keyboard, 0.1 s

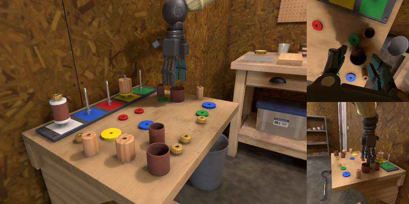R 70 200 721, -1 100 0, 59 0 81, 68. Base. Camera 1165, -2 37 93, 100 4 0

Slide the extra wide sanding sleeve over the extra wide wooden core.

> d2 f1
